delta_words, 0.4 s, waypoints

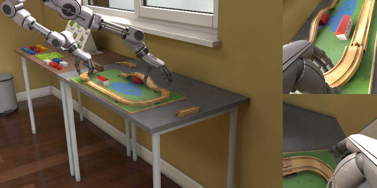R 54 508 1631, 0 100 0, 98 0 -20, 96, tips 15 -12 123, 26 105 124, 5 106 125, -16 106 122, -40 102 103. L -338 552 1967, 0 100 -3, -98 1 20, 36, tips 15 -22 124, 23 -73 125, 5 -73 125, -12 -43 56, -28 -40 51. Base. Camera 1332, -1 33 94, 100 4 0

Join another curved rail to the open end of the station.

R right 0 L down 7 near 1 close 14t501486497i499508499m500507498r500500500l500500500 B500500500
